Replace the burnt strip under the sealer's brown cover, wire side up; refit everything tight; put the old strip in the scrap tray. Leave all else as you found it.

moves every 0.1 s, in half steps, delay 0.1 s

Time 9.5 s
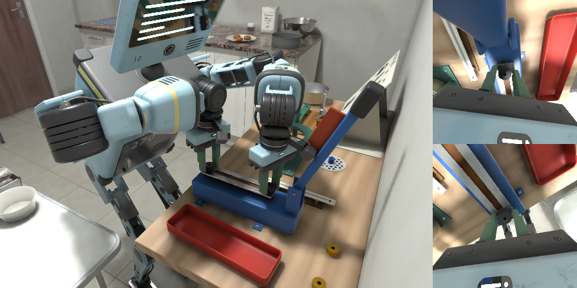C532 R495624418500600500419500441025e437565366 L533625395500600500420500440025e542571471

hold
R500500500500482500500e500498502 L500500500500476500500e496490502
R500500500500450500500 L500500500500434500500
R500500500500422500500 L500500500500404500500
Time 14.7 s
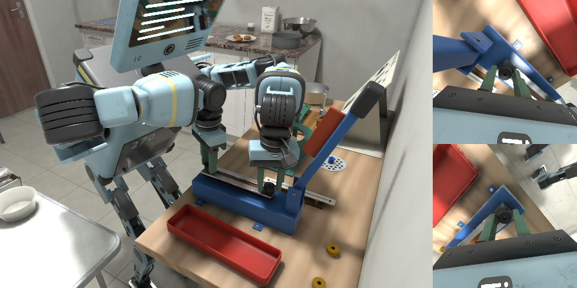C532 R495624418500600500453500588035e435559369 L533625395500600500400500503035e543574471

R500500500500500500488 L500500500500500500488
hold
hold
hold
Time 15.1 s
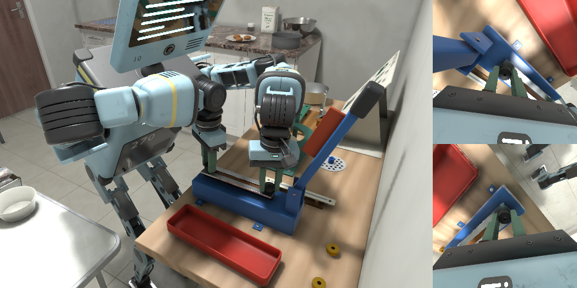C532 R495624418500600500453500588025e435559369 L533625395500600500400500503025e543574471

R500500500500486500500e503516492 L500498500500486500500
R500500500500454500500e508540481 L500498500500454500500
R500500500500424500500 L500498500500424500500
R500500500500404500500 L500498500500404500500e494484503
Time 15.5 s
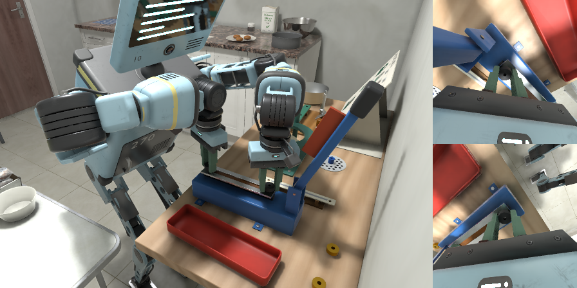C532 R495624418500600500434500575025e437565367 L533625395500600500402500479025e542573471

R500500500500394500500 L500498500500394500500
R500500500500390500500 L500500500500390500500
R500500500500390502500e507524493 L500500500500392500500e492484501
R500500500500394502500 L500500500500394500500
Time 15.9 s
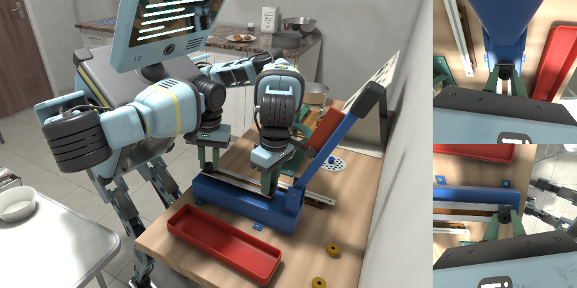C532 R495624418500600500400500504025e438571365 L533625395500600500447500415025e541569471

R500500500500394500500e504512498 L500500500500394500500
R500500500500392500500 L498500500500392502500
R500500500500392502500e506516497 L498500500498390502500e490478503
R500500500500390502500 L498500500498390500500
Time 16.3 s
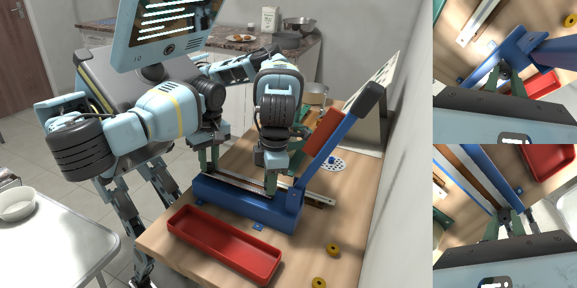C532 R495624418501600500428500430025e439575364 L533625395500600500525500403025e539565472

R500500500500390500500e506518497 L500500500500390500500
R500500500500390500500 L498500500500390500500
R500500500500392502500 L498500500500394500500
R500500500500404502500 L498500500500404500500
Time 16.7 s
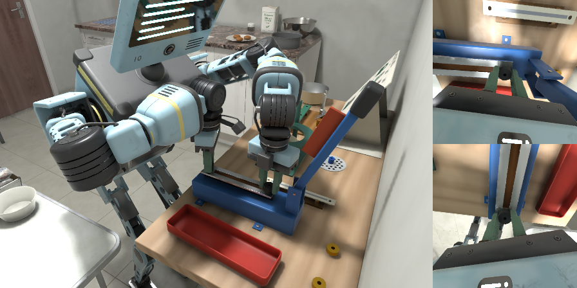C532 R495624418500600500503500400025e441580363 L533625395500600500589500454025e536562471

R500500500500424500500e504512500 L498500500498424500500
R500500500500458500500 L498500500498460500500
L498500500500488500500
hold
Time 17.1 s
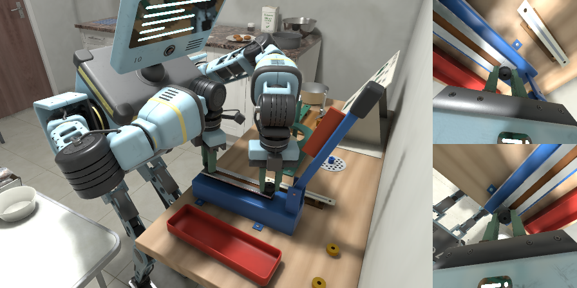C532 R495624418500600500547500412025e441581363 L533625395500600500600500498025e535561472

hold
R500500500500500500510 L498500500500502500510
hold
hold
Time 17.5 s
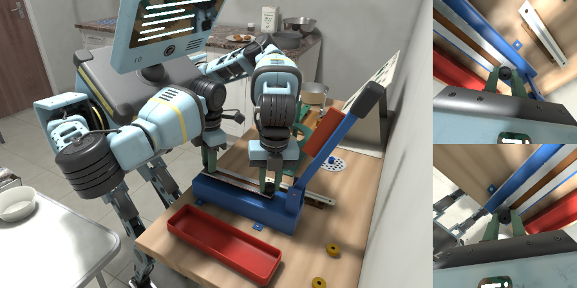C532 R495624418500600500547500412033e441581363 L533625395500600500600500498035e535561472

hold
R500502500500512500500 L502500500500510500500
R500502500500542500500 L502500500500542500500
R500500500500572500500 L500500500500574500500
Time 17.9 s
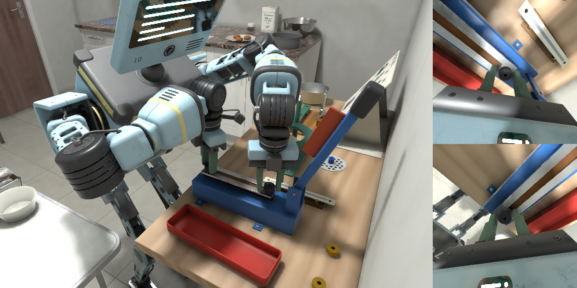C532 R495624418500600500544500410035e441581363 L533625395500600500600500495035e535561472

R500500500500594500500e494478503 L500500500500594500500
R500500500500606500500 L500500500500604500500
R500500500500610500500 L500500500500610500500
R498500500500610500500e492474505 L500502500502610498500
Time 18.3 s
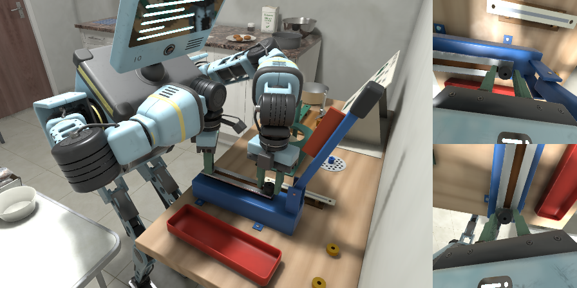C532 R495624418500600500469500405035e440577364 L533625395500600500568500426035e539566472

R500500500500610500500 L500500500500610498500
R500500500500610500500 L500500500500610500500e508514499
R500500500500610500500 L502502502502610500500
R500500500500610500500e493474507 L500500500500610500500
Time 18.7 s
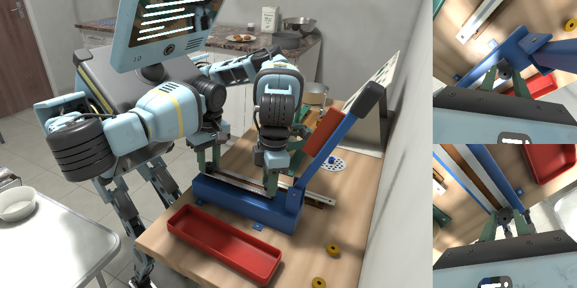C532 R495624418500600500413500450035e439572364 L533625395500600500500500400035e541568472

R500500500500610498500 L498500500500610500500
R500500500500610498500e491470509 L500500500500610500500e504510498
R500500500500610500500 L500502500500610500500
R500500500500606500500 L500500500500606498500
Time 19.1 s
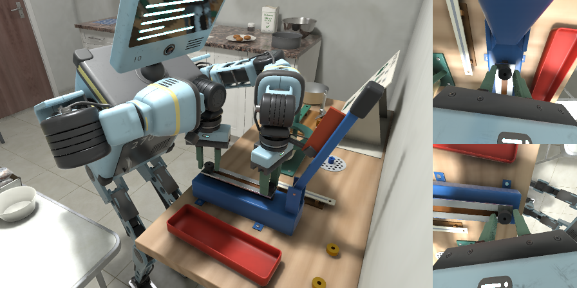C532 R495624418500600500409500541035e437565366 L533625395500600500419500441035e542572471

R500500500500596500500e493474511 L500500500500596498500
R500500500500576500500 L500500500500576500500
R500498502500540500500 L500500500500540500500
R500500500500512500500 L500500500500512500500
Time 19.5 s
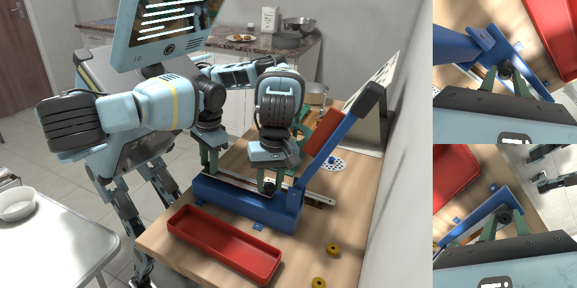C532 R495624418500600500451500587035e436561368 L533625395500600500400500501035e543575471

hold
R500500500
R500500500500500500488 L500500500500500500488
R500500500
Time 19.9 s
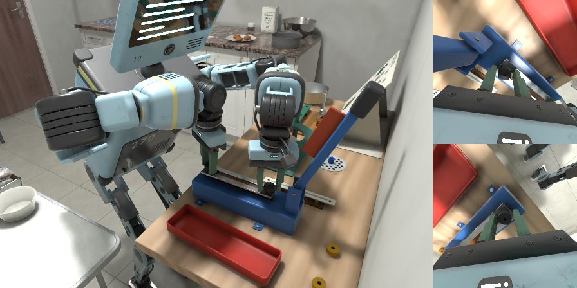C532 R495624418500600500453500588034e436561368 L533625395500600500400500503035e543575471

hold
hold
R500500500500488500500 L500500500500488500500
R500500500500458500500 L500500500500458500500
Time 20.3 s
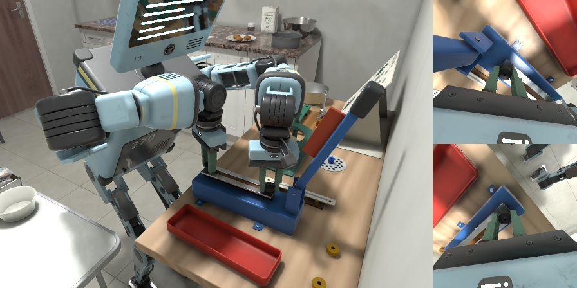C532 R495624418500600500452500588025e436561368 L533625395500600500400500502025e543574471

R500500500500426500500e505518494 L500500500500426500500e494486501
R500500500500406500500 L500500500500406500500
R500500500500394500500 L500500500500396502500
R500500500500390500500e507526491 L500500500500390502500
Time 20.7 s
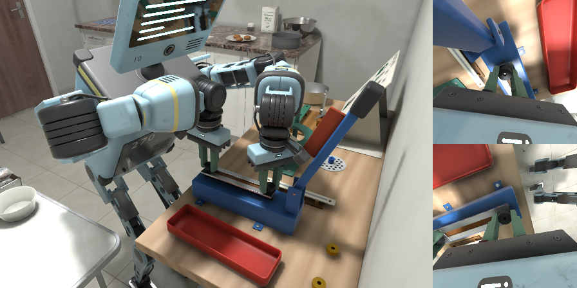C532 R495624418500600500412500547025e437567366 L533625395500600500416500446025e542572471

R500500500500390500500 L500500500500388502500
R500500500500390500500 L500500500500390502500e492482501
R500500500500390500500 L500500500500390502500
R500500500500390500500e506520495 L500500500498390500500
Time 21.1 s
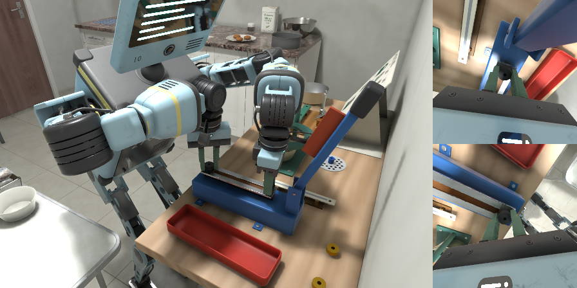C532 R495624418500600500403500476025e438571365 L533625395500600500473500404025e541569471

R500500500500390502500 L500500500498390500500
R500500500500390502500 L500500500500390502500
R500500500500390500500e506522495 L500500500500390502500e490484499
R500500500500390500500 L500498500498390500500
